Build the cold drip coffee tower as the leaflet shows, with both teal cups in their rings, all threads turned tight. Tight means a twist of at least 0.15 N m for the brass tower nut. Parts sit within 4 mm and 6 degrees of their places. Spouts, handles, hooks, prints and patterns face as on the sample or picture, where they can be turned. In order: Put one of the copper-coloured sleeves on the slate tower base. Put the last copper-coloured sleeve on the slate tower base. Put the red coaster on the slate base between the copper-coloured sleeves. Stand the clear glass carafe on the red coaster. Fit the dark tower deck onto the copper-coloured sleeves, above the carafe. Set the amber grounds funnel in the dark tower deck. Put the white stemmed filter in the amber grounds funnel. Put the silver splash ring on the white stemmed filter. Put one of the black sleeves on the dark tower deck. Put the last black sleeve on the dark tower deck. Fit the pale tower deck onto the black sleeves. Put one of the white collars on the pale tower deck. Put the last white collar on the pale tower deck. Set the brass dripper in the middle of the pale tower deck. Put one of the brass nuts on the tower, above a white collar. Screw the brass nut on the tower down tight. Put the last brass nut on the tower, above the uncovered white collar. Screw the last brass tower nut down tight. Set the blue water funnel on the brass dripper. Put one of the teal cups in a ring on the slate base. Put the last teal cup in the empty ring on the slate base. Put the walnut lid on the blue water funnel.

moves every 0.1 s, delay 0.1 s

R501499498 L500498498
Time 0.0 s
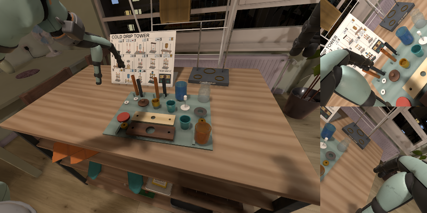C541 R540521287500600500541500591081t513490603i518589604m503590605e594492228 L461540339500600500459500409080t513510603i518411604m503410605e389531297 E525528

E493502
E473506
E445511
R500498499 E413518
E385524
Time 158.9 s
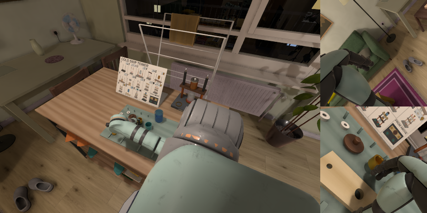C546 R462665364500600500544500590069t513499604i520579605m505580605e519628310 L359545217500600500589500454080t513510603i518411604m503410605e406531143 E437546

R500514500
R501510500
R501505500
hold
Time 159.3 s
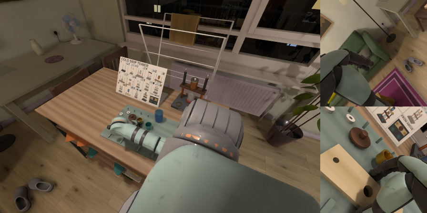C546 R462671365500600499544500590069t513499604i520579605m505580605e520627311 L359545217500600500589500454080t513510603i518411604m503410605e406531142 E437546

hold
Rt500503500i500498500m500497500
Rt500505500i500496500m500495500
Rt500505500i500496500m500495500
Rt500505500i500496500m500495500
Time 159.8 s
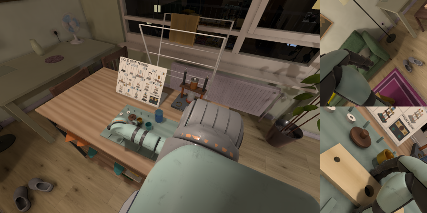C546 R462671365500600499543501590062t513502604i520577605m505576605e520627311 L359545217500600500589500454080t513510603i518411604m503410605e406531143 E437546

Rt500505500i500496500m500495500
Rt500505500i500496500m500495500
Rt500505500i500496500m500495500
Rt499500500i500495500m500501500
Ri500501500m500499500
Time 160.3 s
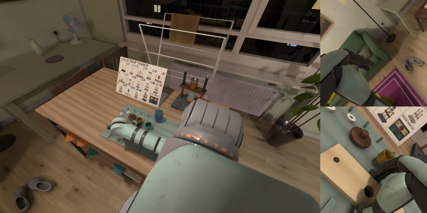C546 R462671364500600499543501590052t513507604i520572605m505571605e520627311 L359545217500600500589500454080t513510603i518411604m503410605e406531142 E437546

Rt500508500i500498500m500496500
Rt501516499i499495500m500493499
Rt502520498i499491499m500491498
Rt501518498
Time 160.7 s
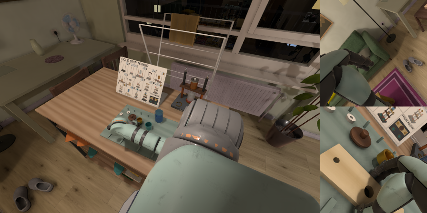C546 R462671365500600499543501590051t513508605i520571605m505571605e520627311 L359545217500600500589500454080t513510603i518411604m503410605e406531143 E437546

Rt501519497i500490499m500490498
hold
hold
R501490500
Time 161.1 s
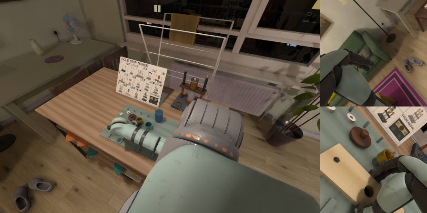C546 R462671364500600499543501590050t513508604i520570605m506570605e520627311 L359545217500600500589500454080t513510603i518411604m503410605e406531142 E437546

R502479500
R505466502e497501497
R509455505e496500498
R516452511e496500499
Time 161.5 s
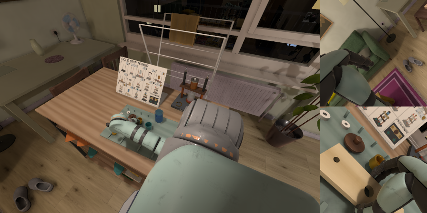C546 R463663365500600499543501590050t513508604i520570605m506570605e519628310 L359545217500600500589500454080t513510603i518411604m503410605e406531142 E437546

R523454516500501500500e497499502
R528459519e498499505
R531462521500501499500e499498508
R533464523e500497511
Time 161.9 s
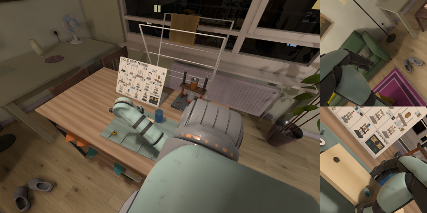C546 R472643371499600499544501590050t513508604i520570605m506570605e518627310 L359545217500600500589500454080t513510603i518411604m503410605e406531143 E437546

R535465524501501499500e501495514
R536468525501502500500e503494516
R537470525e503493518
R537471525500501499500e504492520
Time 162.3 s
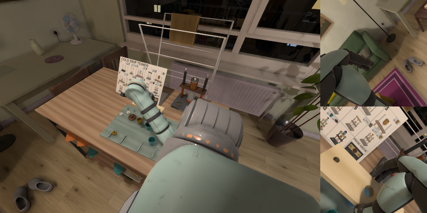C546 R487628382499600500546501589050t513508604i520570605m506570605e519626316 L359545217500600500589500454080t513510603i518411604m503410605e406531142 E437546

R538472526500501499500e506490523
R539473527e509488524
R539474527501502500500e513487524
R540475526e516485524
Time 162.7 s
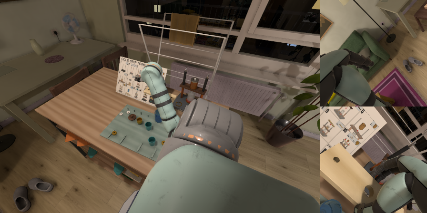C546 R503617393500600499546501589050t513508604i520570605m506570605e521621325 L359545217500600500589500454080t513510603i518411604m503410605e406531142 E437546

R540476526e520483524
R540478527500501499500e524481523
R541479528500502499500e527479522
R542480528501502500500t502519498e531477520
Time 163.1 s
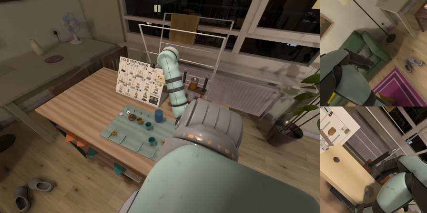C546 R520607405500600499548501588050t513508604i520570605m506570605e529614336 L359545217500600500589500454080t513510603i518411604m503410605e405531142 E437546

R542482528e534476517
R542484528501501500500e534474514
R542487528e533473511
R543491528501501499500e531473508
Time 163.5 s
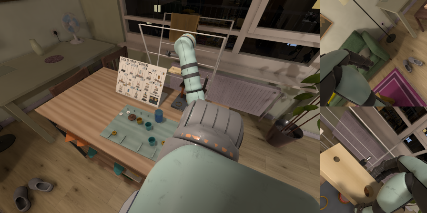C546 R538600418499600499550502587050t514508604i520570605m506570605e543603344 L359545217500600500589500454080t513510603i518411604m503410605e405531142 E437546

R541496526501502499500e527475506
R532504520
R522511513
R511510506
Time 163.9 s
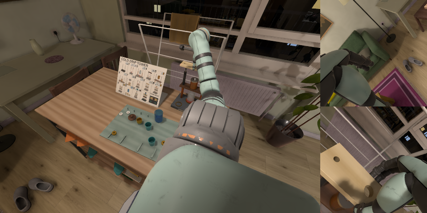C546 R555599429499600499552501586050t514508605i520570605m506570605e554592347 L359545217500600500589500454080t513510603i518411604m503410605e405531142 E437546

R504506501
R501503499
hold
hold
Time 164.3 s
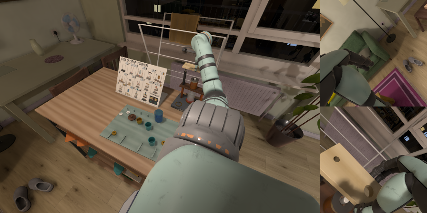C546 R558602431500600499552501586050t514508605i520570605m506570605e556592346 L359545217500600500589500454080t513510603i518411604m503410605e405531142 E437546

hold
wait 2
R500497497
hold
hold
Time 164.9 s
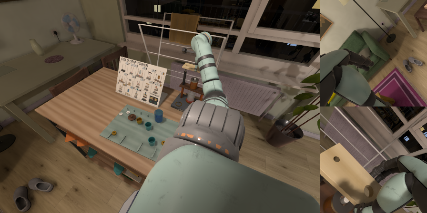C546 R558602431500600499552501586050t514508605i520570605m506570605e556592346 L359545217500600500589500454080t513510603i518411604m503410605e405531142 E437546

hold
R499499499
R499501499
R500502499
R500502499
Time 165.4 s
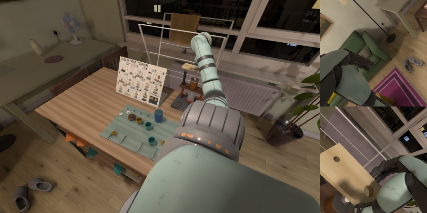C546 R557603431500600499552501586050t514508605i520570605m506570605e556592346 L359545217500600500589500454080t513510603i518411604m503410605e405531142 E437546

R500502499
R501502499
R501502499
R500503498
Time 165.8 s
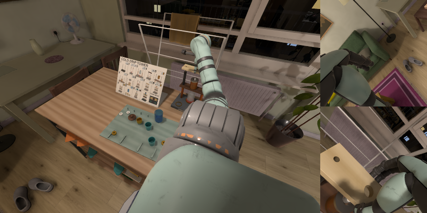C546 R558605431500600499552501586050t514508605i520570605m506570605e556593345 L359545217500600500589500454080t513510603i518411604m503410605e405531142 E437546

R500503498
R500502499
R500502499
R500502499
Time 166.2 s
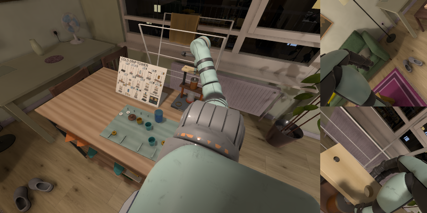C546 R558607431500600499552501586050t514508605i520570605m506570605e556594345 L359545217500600500589500454080t513510603i518411604m503410605e405531142 E437546

R500501498
hold
hold
hold
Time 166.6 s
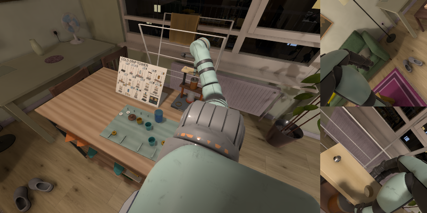C546 R557608431500600499552501586050t514508605i520570605m506570605e556595344 L359545217500600500589500454080t513510603i518411604m503410605e405531142 E437546

R501501499
R501504499
R501505499
R501503499
hold
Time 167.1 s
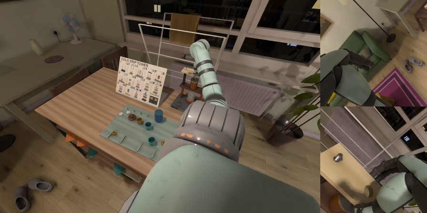C546 R558611431500600499552501586050t514508605i520570605m506570605e556595344 L359545217500600500589500454080t513510603i518411604m503410605e405531142 E437546

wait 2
Rt500510499i499495500m500495499
Rt499500500i500499500m500499500
R500497499t500499500i500501500m500501500
R500496499t500499500i500502500m500502500
R500496498t500499500i500503500m500503500
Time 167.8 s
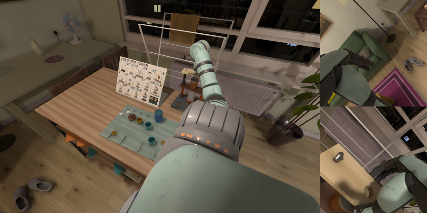C546 R558611431500600499552501586053t513506604i520571605m506571605e556595343 L359545217500600500589500454080t513510603i518411604m503410605e405531142 E437546

R500495498t500498500i500503500m500503500
R500488498t500492500i500508500m500508500
R497479498500499500500t500493500i500506500m500506500
R485474495500495500500
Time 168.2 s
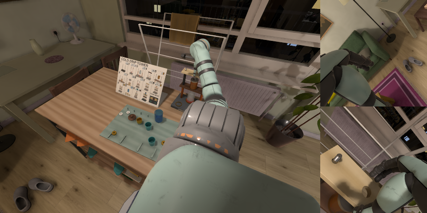C546 R558609431500600499552501586060t513503605i520576605m506576605e556595344 L359545217500600500589500454080t513510603i518411604m503410605e405531142 E437546

R472473492500491500500t499503500i500497500m499496500
R460483489500487500500t499510500i500491500m499490500e490503503
R452497486499484500500t500512500i500488500m500488500
R449507486499484500500t500511500i500488500m500489500
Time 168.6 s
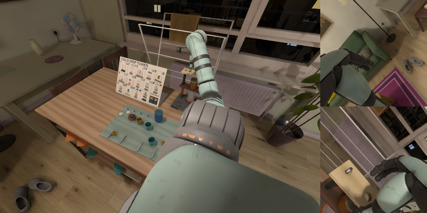C546 R546600428500600500540500591060t513503605i520575605m505575605e552594346 L359545217500600500589500454080t513510603i518411604m503410605e405531142 E437546

R450512486500484501500t500509500i500495500m500495500
R451516486500484501500t500503500i500496500m500496500
R452519487500484501500t500503500
R452521487500484501500i499497500m500497500
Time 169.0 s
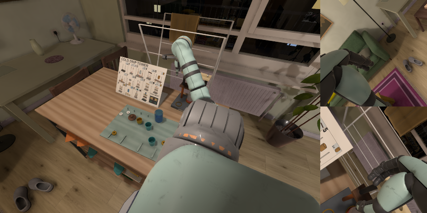C546 R524605423501600500517500599039t513514605i520565605m505565605e547601344 L359545217500600500589500454080t513510603i518411604m503410605e405531142 E437546

R452522486499484501500t500501500i500499500m500499500
R453523487499485501500
R454524487500485501500m500501500
R454524487500485501500
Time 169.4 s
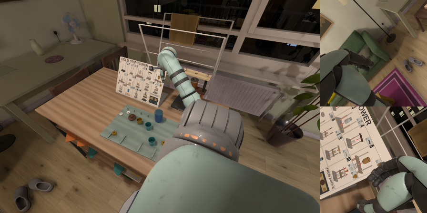C546 R503615418501600499494501600035t513515605i520563605m505563605e542606342 L359545217500600500589500454080t513510603i518411604m503410605e405531142 E437546

R454525487500485501500
R455526488500485501500
R456527488500485501500
R456528488500485501500
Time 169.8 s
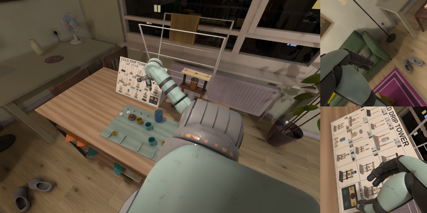C546 R483626413501600499472501596036t513515605i520563605m505563605e536609340 L359545217500600500589500454080t513510603i518411604m503410605e405531142 E437546

R456528487500486501500
R457529487500486501500
R457530488500486501500
R457530489500486501500
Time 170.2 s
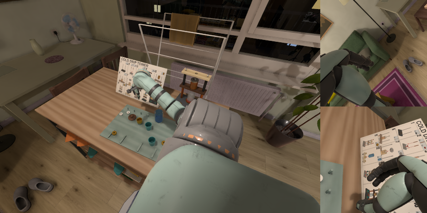C546 R463639408501600500452501588036t513515605i520563605m505563605e528611339 L359545217500600500589500454080t513510603i518411604m503410605e405531142 E437546

R459531489501486500500
R460533488501487501500
R463532489500488501500
R471528492500490500500
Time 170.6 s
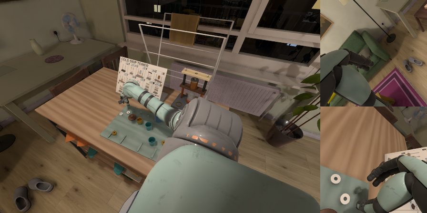C546 R445653403501600500435500576036t513515605i520563605m505563605e517611339 L359545217500600500589500454080t513510603i518411604m503410605e406531142 E437546

R480523494500493500500
R489515496500496501500
R496507498501498501500
R500503499
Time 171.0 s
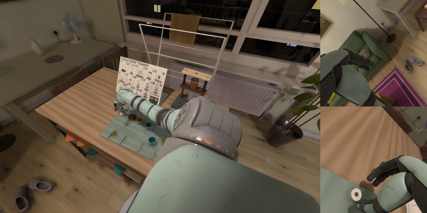C546 R435663401501600500427501568036t513515605i520563605m505563605e508610339 L360545216500600500589500454080t513510603i518411604m503410605e406531142 E437546

hold
hold
hold
hold
hold
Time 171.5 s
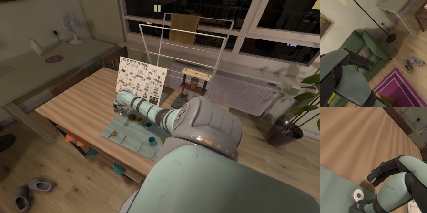C546 R434664401500600500426500568036t513515605i520563605m505563605e508610339 L359545216500600500589500454080t513510603i518411604m503410605e406531142 E437546

R501498500
hold
hold
R502499500
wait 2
R501504499499500500500
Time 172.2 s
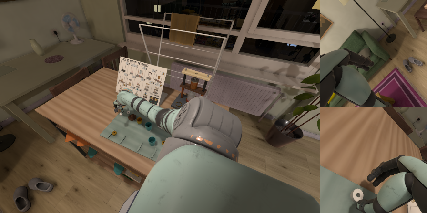C546 R435664401500600500426500568036t513515605i520563605m505563605e508610339 L359545216500600500589500454080t513510603i518411604m503410605e406531142 E437546

R501509499
R501512499
R501512499
R501508499
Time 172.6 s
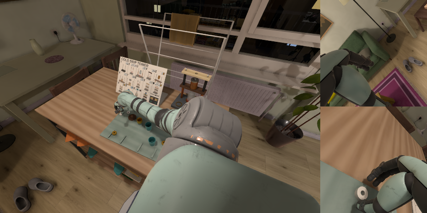C546 R435668401500600499426501568036t513515605i520563605m505563605e507610339 L359545216500600500589500454080t513510603i518411604m503410605e406531142 E437546

R501504500
hold
hold
Rt500503500i500497500m500497500
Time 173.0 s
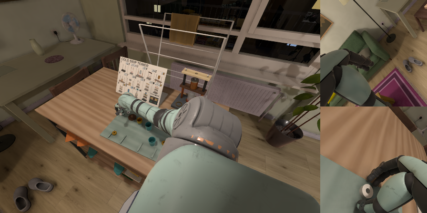C546 R435671401500600500426501568036t513515605i520563605m505563605e505610338 L360545216500600500589500454080t513510603i518411604m503410605e406531142 E437546

Rt500506500i500495500m500495500
Ri500494500m500495500
Rt500505500i500494500m500495500
Rt500505500i500494500m500495500
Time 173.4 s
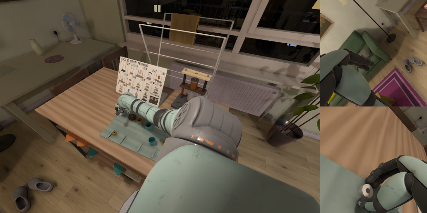C546 R435671401500600500426501568026t513520605i520558605m505559605e505610338 L360545216500600500589500454080t513510603i518411604m503410605e406531142 E437546

Rt500505500i500494500m500495500
Rt500505500i500494500m500495500
Rt500501500i500499500m500495500
Rt500504499i499498499m500499499
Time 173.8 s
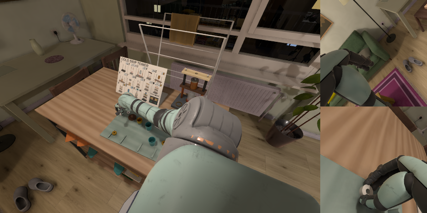C546 R435671401500600500426501568017t513523605i521552606m505553606e505610339 L360545216500600500589500454080t513510603i518411604m503410605e406531142 E437546

Rt500509497i499496498m500498498
Rt501511497m500497498
Ri499495499
hold
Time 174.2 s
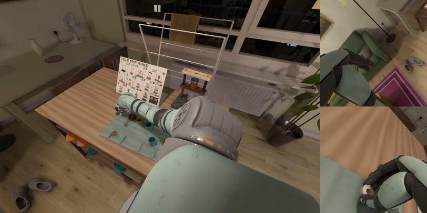C546 R435671401500600500426501568016t513525604i520552605m505554605e505610338 L359545216500600500589500454080t513510603i518411604m503410605e406531142 E437546

hold
R503490500
R507480501500501500500
R518470505500503501500
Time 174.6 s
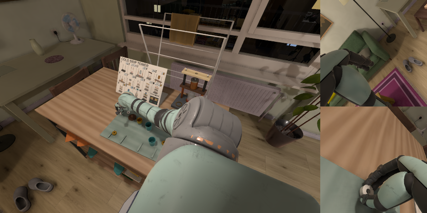C546 R436669401500600500427501568015t513525604i520552606m506554605e507610339 L360545216500600500589500454080t513510603i518411604m503410605e406531142 E437546

R530465510500504501500
R536463513500505500500
R539464514500505500500
R540466514500505500500
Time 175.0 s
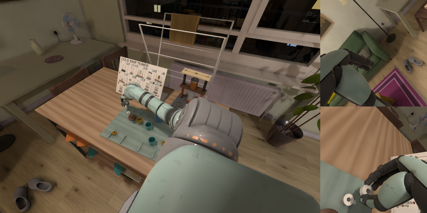C546 R448654406500600500431500573015t513525604i520552606m506554605e518610340 L360545216500600500589500454080t513510603i518411604m503410605e406531142 E437546

R540466514500506500500
R540467515500506500500
R541468515500506499500
R542468515500506499500
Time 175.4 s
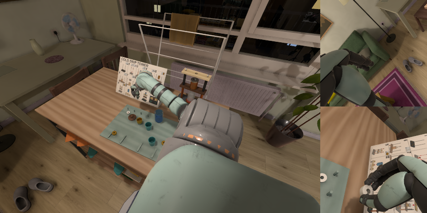C546 R466640412499600500438499578015t513525604i520552606m506554605e531607343 L359545217500600500589500454080t513510603i518411604m503410605e406531142 E437546

R542468514500505500500
R542469514500505500500
R542470515500506500500
R543471515500506500500
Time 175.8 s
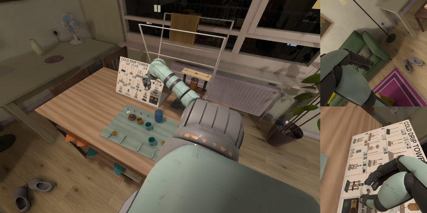C546 R484627419500600500444500583015t513525604i520552606m506554605e543601345 L359545217500600500589500454080t513510603i518411604m503410605e405531142 E437546

R543471515500506499500
R543471515500507499500
R544472515500507500500
R544473515500506500500
